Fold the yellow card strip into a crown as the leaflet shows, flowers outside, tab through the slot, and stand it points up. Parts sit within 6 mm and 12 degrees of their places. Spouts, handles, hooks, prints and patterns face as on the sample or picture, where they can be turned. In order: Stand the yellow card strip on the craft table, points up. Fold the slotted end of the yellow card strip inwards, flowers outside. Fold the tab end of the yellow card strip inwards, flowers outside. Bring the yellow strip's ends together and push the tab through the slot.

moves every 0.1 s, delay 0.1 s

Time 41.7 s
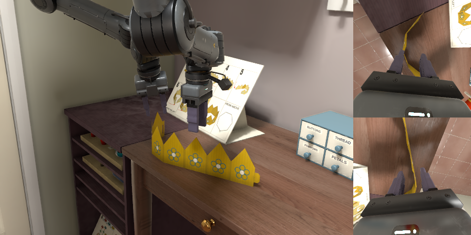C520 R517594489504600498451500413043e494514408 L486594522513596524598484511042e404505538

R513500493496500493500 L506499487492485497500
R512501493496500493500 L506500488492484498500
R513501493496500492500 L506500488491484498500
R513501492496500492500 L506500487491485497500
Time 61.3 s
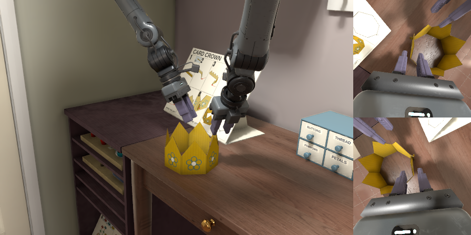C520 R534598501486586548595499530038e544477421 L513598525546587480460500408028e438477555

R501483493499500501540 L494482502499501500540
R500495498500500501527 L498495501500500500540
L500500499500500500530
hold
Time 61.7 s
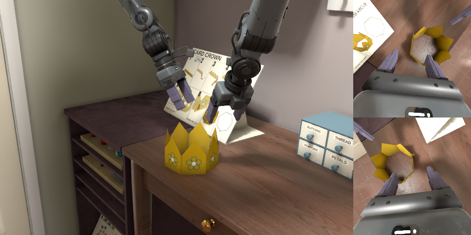C520 R535589498485586548596500530082e550470416 L510589526546587480460500409078e432472562

hold
hold
R500500500 L500500500
hold
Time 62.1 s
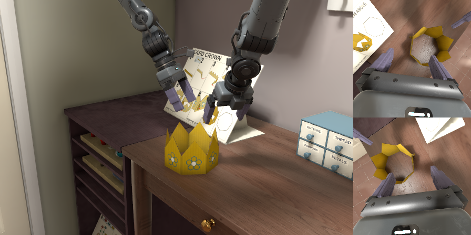C520 R535589497485586548595500530094e550470416 L510589526546587480459500409094e432472562

hold
hold
hold
hold
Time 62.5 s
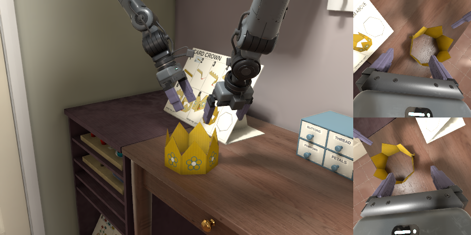C520 R535589497485586548595500530094e550470416 L510589526546587480459500409094e432472562

hold
hold
hold
hold
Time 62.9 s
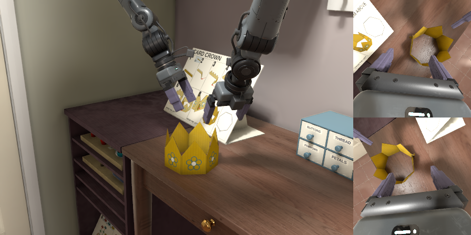C520 R535589497485586548595500530094e550470416 L510589526546587480459500409094e432472562

done
